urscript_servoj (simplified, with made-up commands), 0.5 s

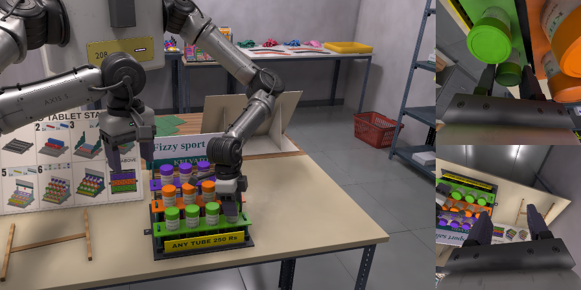R joints 62 47 -65 122 76 -103 73, 432 -200 360, 0 0 -100, -7 -100 0, 60. L joints 51 27 -90 97 43 -80 105, 443 100 109, 15 9 -99, -48 87 1, 42. Torso joints 532. Base. Camera 1012 -526 695, -65 64 -42, 70 72 2
right: servoj([1.0749, 0.8164, -1.1356, 2.1220, 1.3185, -1.7891, 1.2712])
right: rq_move(92)
left: servoj([0.8857, 0.4782, -1.5755, 1.6958, 0.7479, -1.3957, 1.8341])
left: rq_move(141)
set_torso([0.532])
set_base([0.000, 0.000, 0.0000])

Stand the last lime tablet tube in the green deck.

left: servoj([0.9034, 0.4914, -1.5597, 1.7414, 0.7655, -1.4349, 1.8407])
left: rq_move(131)
set_base([0.000, 0.000, -0.0001])
